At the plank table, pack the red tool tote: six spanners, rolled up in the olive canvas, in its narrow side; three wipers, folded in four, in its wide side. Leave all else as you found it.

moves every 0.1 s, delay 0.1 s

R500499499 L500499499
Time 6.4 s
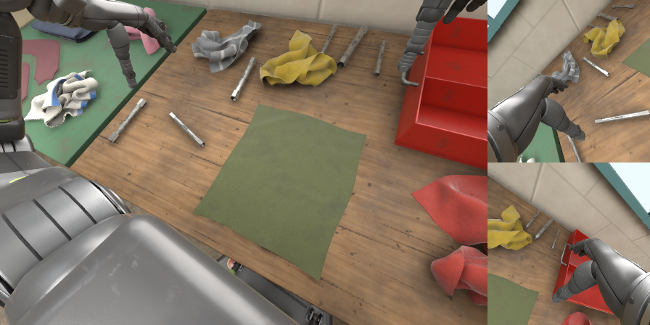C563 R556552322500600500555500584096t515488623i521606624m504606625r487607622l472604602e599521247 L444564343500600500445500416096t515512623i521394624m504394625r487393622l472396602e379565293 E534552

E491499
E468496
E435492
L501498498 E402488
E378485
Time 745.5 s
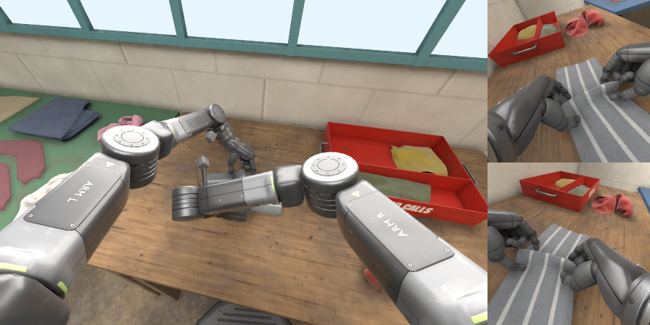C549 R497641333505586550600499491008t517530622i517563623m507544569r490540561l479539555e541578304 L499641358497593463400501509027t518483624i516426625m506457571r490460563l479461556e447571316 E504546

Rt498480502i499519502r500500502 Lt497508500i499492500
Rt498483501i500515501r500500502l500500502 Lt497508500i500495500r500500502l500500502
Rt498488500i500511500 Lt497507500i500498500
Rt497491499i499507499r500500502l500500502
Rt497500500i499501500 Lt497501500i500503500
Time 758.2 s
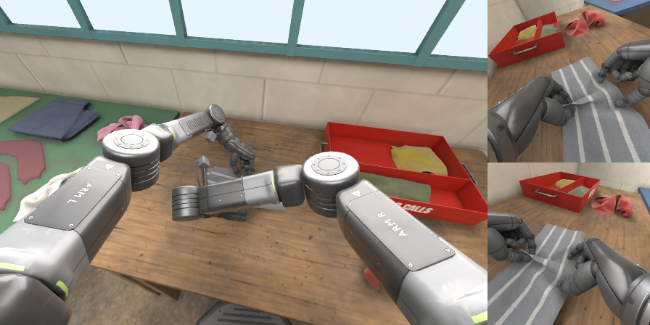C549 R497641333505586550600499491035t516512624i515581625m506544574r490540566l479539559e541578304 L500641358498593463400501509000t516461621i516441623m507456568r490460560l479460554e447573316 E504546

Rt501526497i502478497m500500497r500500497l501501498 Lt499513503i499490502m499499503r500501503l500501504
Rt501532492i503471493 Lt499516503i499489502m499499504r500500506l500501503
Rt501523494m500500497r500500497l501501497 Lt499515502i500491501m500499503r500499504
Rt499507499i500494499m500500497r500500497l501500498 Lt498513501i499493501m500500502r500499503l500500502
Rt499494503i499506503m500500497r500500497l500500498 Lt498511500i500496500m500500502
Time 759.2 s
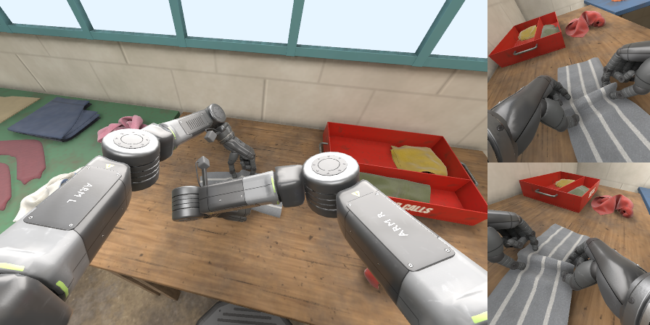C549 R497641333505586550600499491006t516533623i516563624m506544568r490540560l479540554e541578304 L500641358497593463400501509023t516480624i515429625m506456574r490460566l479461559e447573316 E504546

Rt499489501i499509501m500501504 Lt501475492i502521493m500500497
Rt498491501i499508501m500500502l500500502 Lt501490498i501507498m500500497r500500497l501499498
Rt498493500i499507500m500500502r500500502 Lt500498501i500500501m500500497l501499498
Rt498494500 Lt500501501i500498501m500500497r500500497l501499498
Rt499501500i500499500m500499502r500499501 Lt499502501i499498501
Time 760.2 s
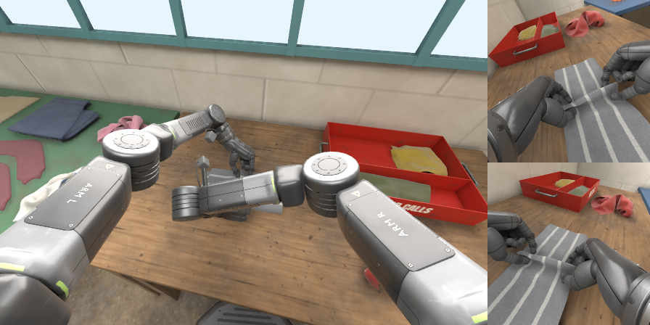C549 R497641333505586550600499491003t516534622i516560623m506544571r490541564l479540557e541578304 L500641358498593463400501509007t516468623i516436624m506455570r490459563l479461557e447573316 E504546

Rt499498501i499503501m500500497l500500498 Lt498509502m500500502r500500502
Rt499494502i498506502m500500497r500500497l500500498 Lr500500502l500500501
Rt499494502 Lt499500500i499500500m500501502
Rt499493502i499506502m500500501r500500501l500500501 Lt500491498i501508498m500501500r500500499l500499500
Rt499492502i499507502m500499504r499500504l500500503 Lt500483496i502515496m500501497r500500497l501499498
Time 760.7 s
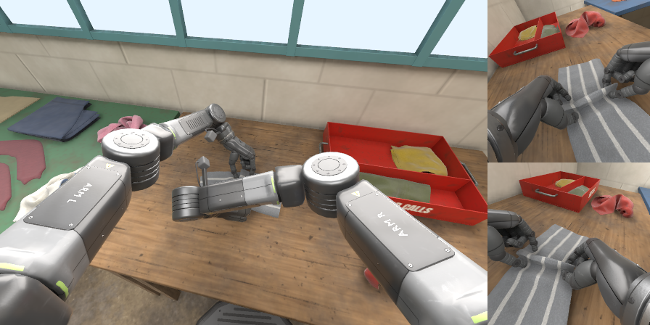C549 R497641333505586550600499491001t516535622i516559623m506544567r491541560l479540554e541578304 L500641358497593463400501509017t516475625i515430625m507455574r490460566l479462559e447573316 E504546

Rt499492502i499507502m500498505 Lt501477493i503520493
Rt499493501i499507501m500499504r500500502l500500503 Lt500484495i502514496m500500497r500500497l501499497
Rt498493501i499506501r500500502 Lt500494498i501505499m500500497r500500497
Rt498494501i499506501m500501502r500500502 Lt499499500i500501501m500500497l500500498
Rt498494501r500500502 Lt499501501i499498501m500500497r500500497l500500498
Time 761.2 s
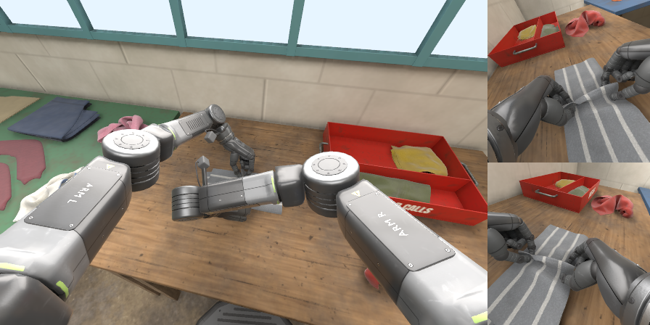C549 R497641333505586550600499491010t516529624i515565625m506542572r490540564l478540558e541578304 L500641358497593463400501509000t517460621i517444622m507456570r490460562l479460556e447573316 E504546

Rt499500500i500501500l501499501
Rt499507499i500494499m500501500r500500499l501499500 Lt499504501i499497501m500500501r500500501l500500501
Rt500514497i501488497m500500497r500500497l500500498 Lt499508502i499494502m500502504l500501504
Rt501520494i503482494l500500497 Lt499511502i499493502m500502505r500500506l500501503
Rt500514496i502487496m500500497r500500497 Lt499510502i499494501
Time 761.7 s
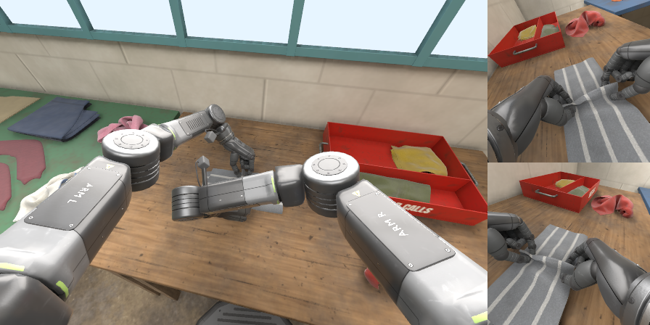C549 R497641333505586550600499491005t516533623i516561624m507543573r490540564l479539558e541578304 L500641358498593463400501509000t516463622i516440624m507457569r490460561l479460556e447573316 E504546

Rt499502500i500499500m500500497r500500497l501501498 Lt498509502i499495501m499500502l500500502
Rt499495502i499505502m500500497l501501498 Lt498507502i499496501m499499501
Rt499496501i499503501m500500497r500501497l500501498 Lt498507502m500499501
Rt499497501m500501498r500501499 Lt498506501i500498500m500499501r500500501l501500501
Lm500499501
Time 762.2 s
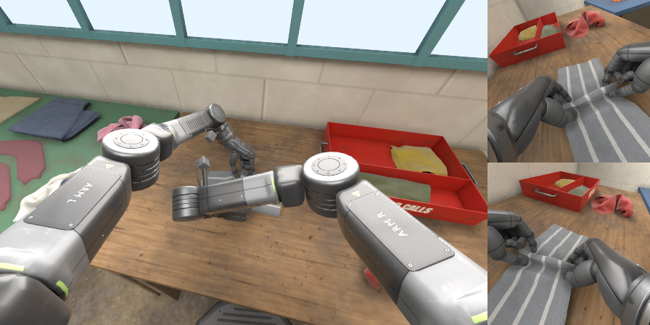C549 R497641333505586550600499491000t517537623i516558624m507543567r490541560l479541554e541578304 L500641358498593463400501509011t516472625i515433626m506457573r490460566l478461559e447573316 E504546

Rt499497501i500502501m500500501r500500501l500500501 Li500501500m500499501
Rm500500502r500500501 Lt498502501
Ri500503501r500500502l500500501 Lt499495499i500505499r500500499
Rt498495501i499503501m500500502l501499503 Lt500487496i502513496m500500497r500500497l500500498
Rt499494501i499504501m500500502r500498503 Lt501483495i503516495l500500497
Ri499504501m500500502r500498503l501499503 Lt500489497i501509497m500500497r500500497
Rt498494501i499505501m500500502r500499503l500499502 Lt500497500i500502500m500500497r500500497l501499497
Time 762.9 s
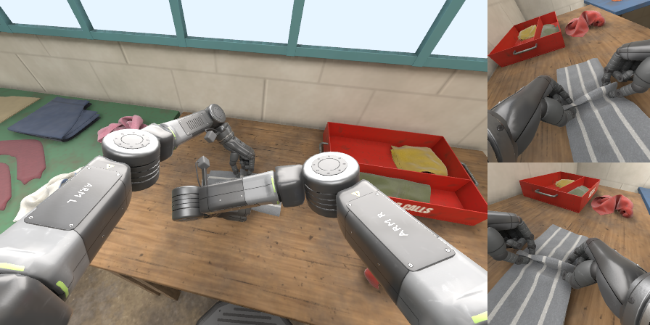C549 R498641333505586550600499491002t516535623i516560624m507544569r490540562l479540557e541578304 L499641358497593463400501509000t516462622i517444623m507456572r490460564l479461558e447573316 E504546

Rt498497501i499503501m499500504r500501502l500500502 Lt500494499i501505499m500500497
Rt499507499i500494499m499500502r500501500l500500501 Lt500495499i501504499m500500497r500500497l501499498
Rt500515496i502486496m500500498r500501498l500500498 Lt499497499i500503499m500500497r500500497l500500498
Rt501520493i503482493r500500497l501500497 Lt499499500i499501500m500500497l500500498
Rt500513495i502488495m500500497r500500497 Lt499501501i499499501m500500497r499499498l500499498
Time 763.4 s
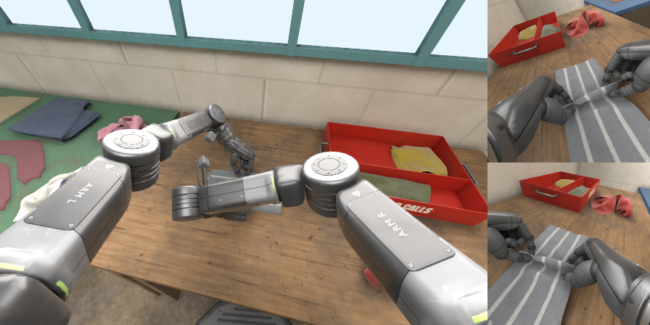C549 R497641333505586550600499491000t516538623i516556624m506544572r490540564l479539559e541578304 L499641358498593463400501509000t516461622i517444623m507456567r491460560l479460554e447573316 E504546

Rt500514495i502487495m500500497r500500497l501501497 Lt499498500i500502500m500499499l500499499
R501499499t501515494i503486494m500500497r500500497 L501499499t499497499i500503499m500499499
Rt501516494i503485494m500500497r500500497l500500498 Lt500493498i501507498r500498499
Rt501515494m500500497r499500497l500500498 Lt501487495i503513495
Rt500513495i501487495m500500497l500500498 Lt501484493i503516493m500500499
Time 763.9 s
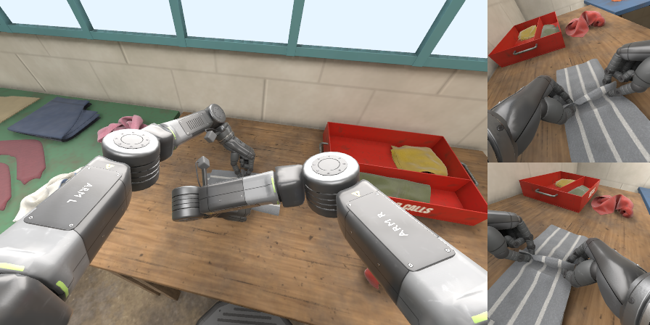C549 R497641333505586550600499491000t517540623i518555624m506544567r491540559l479540554e541578304 L500641358497593463400501509000t516460623i516444624m507455564r490458558l479459552e447573316 E504546

R501498499t500514495i501486494m500500497r500501498l500501498 L500498498t501484493i503516493r500499499l500499499
Rm500501498 Li502516493m500500499
R501498499t500515494i502485494l500501499
R500497499m500501499r499501499l500501499 L501498499r500500499
Rt501516494 L501497499
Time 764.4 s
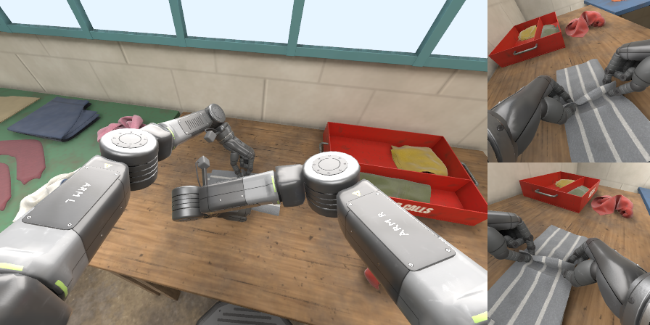C549 R498641333505586550600499491000t516540623i516555624m506545563r490541557l478541552e541578304 L499641358498593463400501509000t517460623i517445624m507455563r490457557l478458551e446573316 E504546

R500497499i503484493r499501499 Lm500500499
R501497500t501517493i503483493r500502499 L501497498
R501497500 L501497498
R501498499
hold
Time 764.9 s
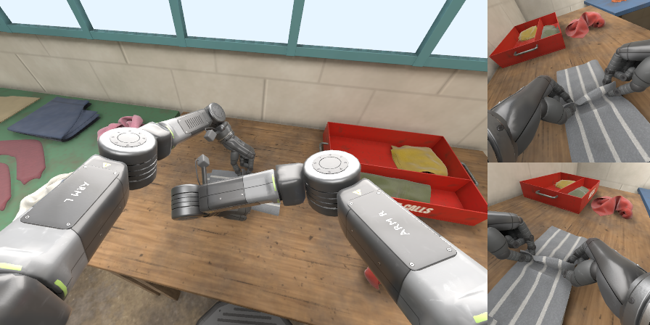C549 R497640333505586550600499491000t516540623i516555624m507545563r490543556l478542551e541577304 L500640358498593463400501509000t517460623i517445624m507455562r490457556l478458551e446572316 E504546

Rt501518493
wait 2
R501498499 L500497499
R501496499e500494502 L500495499
R501491499500499500500i503482492e501490503 L500491499500499500500
R501488499e501487504 L500487498e490497500
R502484499500499500500e502485504 L500483499500498500500e488494501
R501482499500499501500e503483505 L500482499
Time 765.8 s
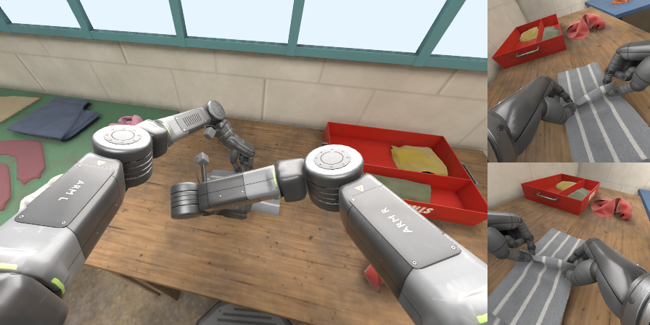C549 R498637333505586550600499492000t516540623i516555624m507545563r490543556l478542551e541574305 L499637358498593462400501508000t517460623i517445624m507455562r490457556l478458551e443571316 E504546

R501480499500498501500e503482504 L500480499500498501500
R502480499500498500500e503482504 L500480498500498501500
R502480499500498500500e503483503 L500480499500498500500
R502481499500498500500e504483503 L499481499500498500500
R503479500500497500500e505481503 L499478499500497500500
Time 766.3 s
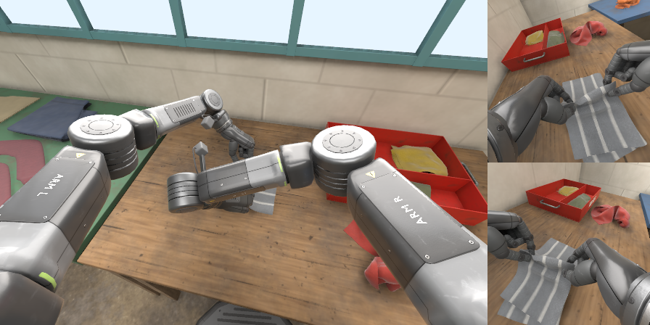C549 R498628333503586550600500495000t516540623i516555624m507545563r490543556l478542551e543565308 L499628358499593462400500505000t517460623i517445624m507455562r490457556l478458551e437565317 E504546

R503480499500496500500e506482503 L498480498500496500500
R503478499500495500500 L498478498500494500500
R504478499500494500500 L498478498500494500500
R505478500500493500500 L498477499500493500500t501484494
R504478500500493500500 L498478499500493500500
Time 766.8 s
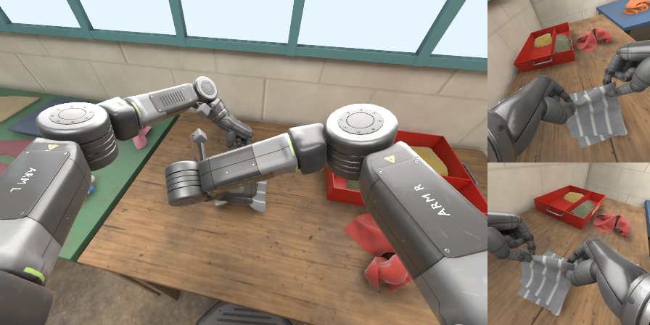C549 R499617333499587550600500503000t516540623i516555624m507545563r490543556l478542551e547556309 L498617358502593463400501497000t516460623i517445624m507455562r490457556l478458551e429558317 E504546

R505479500500493500500 L498478499500493500500
R506479500500493500500 L499479499500493500500i503517493
R509481502500491499500 L501481500500491499500t501484493
R512483504501490499500e518479499 L502483501500489499500
R515485505501488498500e521477498 L504485501501488499500t500483493e487488495
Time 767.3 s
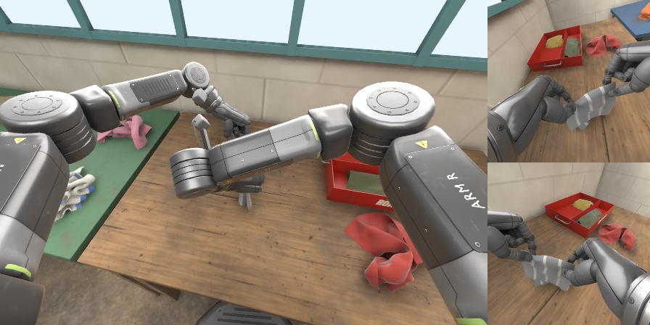C549 R501606334492587549599499517000t516540623i516555624m507545563r490543556l478542551e553547309 L497606358507593463401501483000t518460623i519445624m507455562r490457556l478458551e422553315 E504546

R517487506501487498500 L505487501501487498500e488489496
R518488507500486498500 L506487502501487497500e488490495
R518488508500486498500 L505489502500486498500
R519487508501486498500 L506488502500486498500
R519488508501486498500 L506488502501486498500
